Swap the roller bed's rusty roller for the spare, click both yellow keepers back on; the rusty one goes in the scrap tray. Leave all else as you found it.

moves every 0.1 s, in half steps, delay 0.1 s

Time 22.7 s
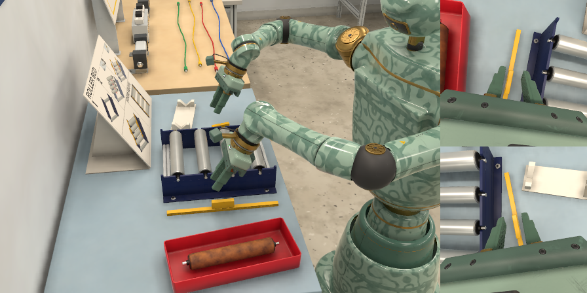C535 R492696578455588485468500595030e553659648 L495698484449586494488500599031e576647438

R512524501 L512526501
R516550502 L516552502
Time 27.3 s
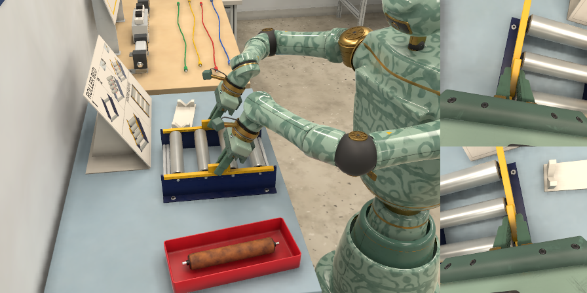C535 R488699559451587494489501599011e537663630 L496702502449586494488500599012e570649451

R500496500 L503496500
R502494501 L503494500
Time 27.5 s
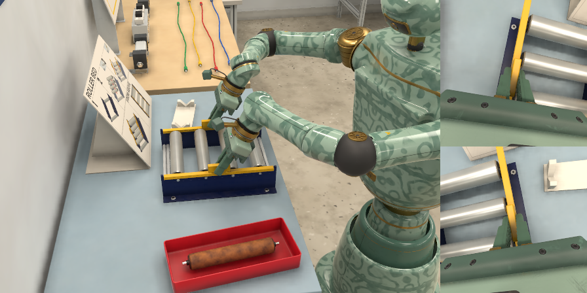C535 R488699559451587494489501599011e537663630 L496702502450586494488500599012e570649451

hold
hold
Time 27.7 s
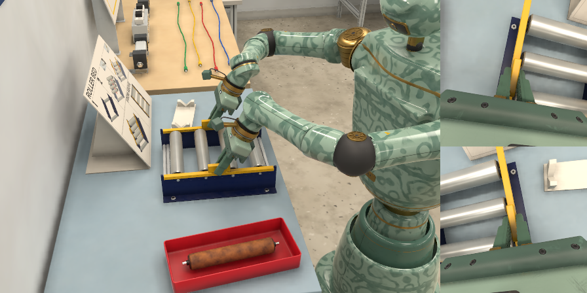C535 R488699559452587494489501599011e537663630 L496702502450586494488500599012e570648451

R500494500500500500529 L503494500498500499528
hold
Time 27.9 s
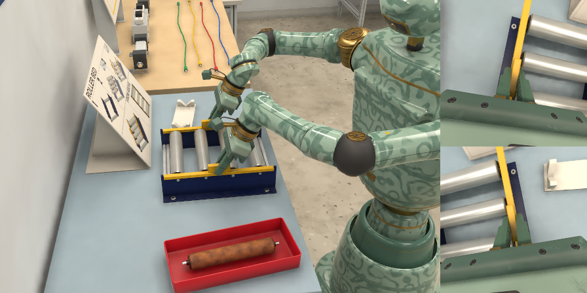C535 R488699559452587494489501599011e537663630 L496702502450587494488500599012e570648451

hold
hold
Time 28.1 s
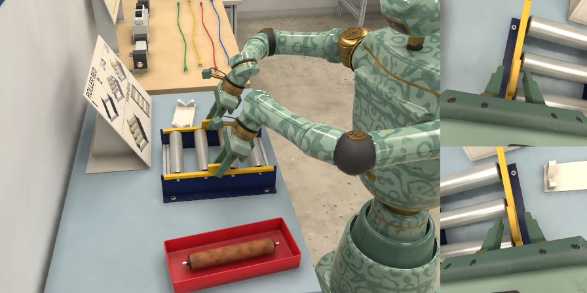C535 R488698559451587494489501599040e537662630 L496701502450586493488501599040e570648451

R503492500 L500494500
R503478500 L500478500502500501500
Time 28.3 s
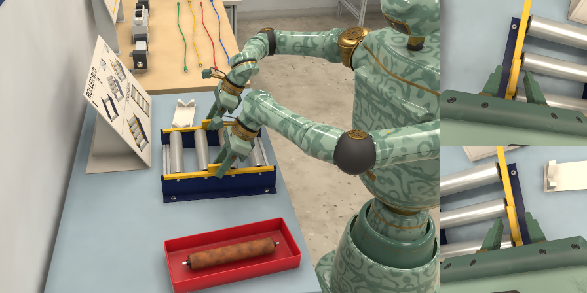C535 R488699559452587494489501599040e537662630 L496702502451587493488501599040e570648451

R503454502500500503540 L506452499502500504540
R508426506499500504540 L512426497500500507540
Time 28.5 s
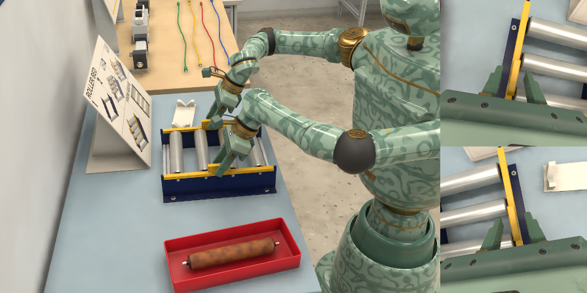C535 R488697559452587494489501599040e537661630 L496700502450587494488500599040e570647451

R522410514499500504540 L525412494498500509540
R539414522499500504511 L542414491500500507512
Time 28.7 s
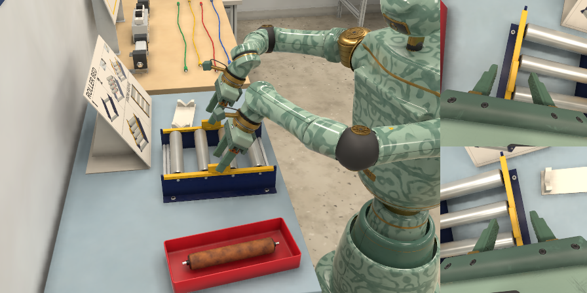C535 R489690560450586494489501599074e537658630 L497692502448585494488500599074e571643449

R543430523499500504500 L546428489501500506500
R534450518 L536450489499500504500
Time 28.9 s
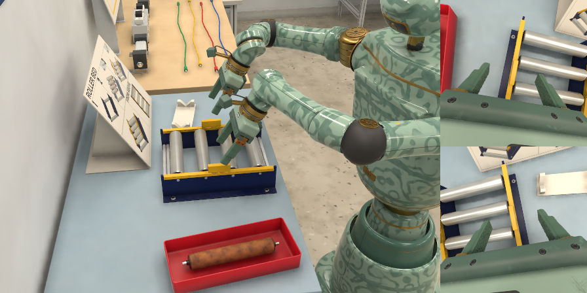C535 R492680562449586493488501599085e538654632 L500683501445584494488500599086e573637446

R519472512502500501500 L520472493
R506490505
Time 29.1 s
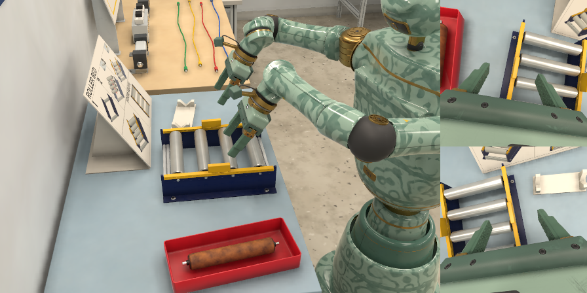C535 R496675564447585493488501599085e539651634 L504677500444582494488500599086e575633443

L503498500
hold
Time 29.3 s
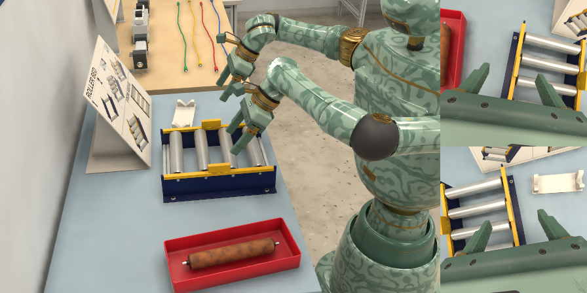C535 R497673564447585493488501599085e539650635 L505676500444582494488500599086e575632442

hold
hold
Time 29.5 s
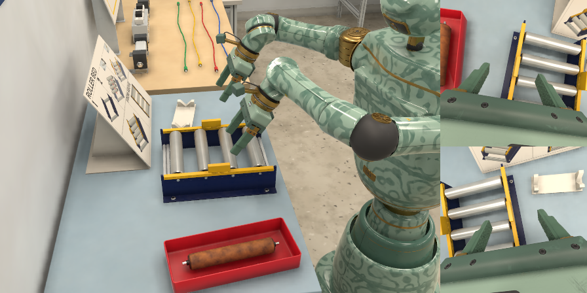C535 R497673564447585493488500599085e539650635 L505676500444582493488500599086e575632442

hold
hold
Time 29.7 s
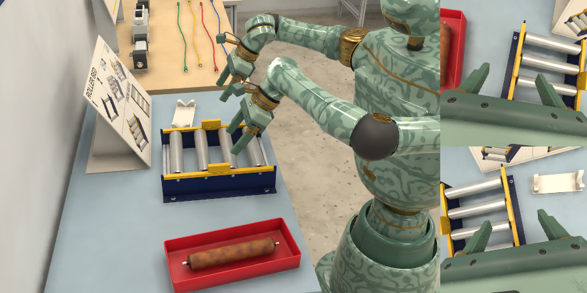C535 R497673564447585493488500599085e539650635 L505676500444582493488500599086e575632442

hold
hold
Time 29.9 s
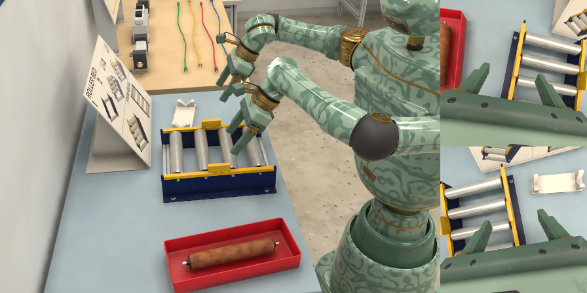C535 R497673564447585493488500599085e539650635 L505676500444583493488500599086e575632442

hold
hold
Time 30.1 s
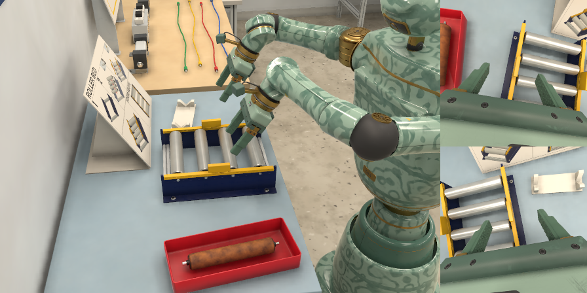C535 R497673564447585493488500599085e539650635 L505676500444582493488500599086e575632442

done
